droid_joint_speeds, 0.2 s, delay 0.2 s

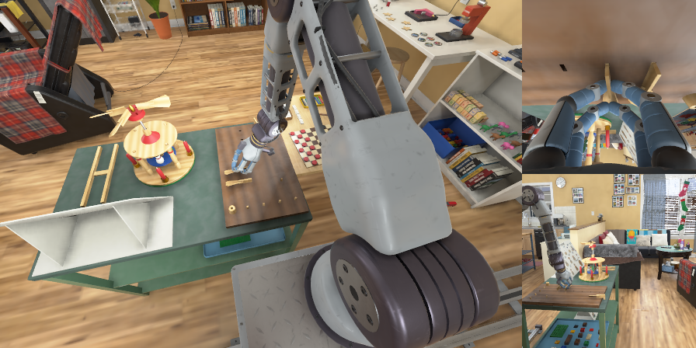R joints -3 56 113 77 31 111, 721 153 45, 2 50 -87, -100 3 -1, 0, tips 18 -8 147, 18 8 146, -18 5 146, -18 -6 146. Torso joints 504. Base. Camera 230 174 703, 55 -13 -82, -22 -98 0

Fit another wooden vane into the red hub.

[0.00, -0.06, 0.03, -0.05, 0.01, 0.06, 1.00, 0.000, 0.000, 0.000, 0.000, 0.000, 0.000, 0.000, 0.000, 0.000, 0.000, 0.000, 0.000, 0.000, 0.000, 0.000, 0.00]
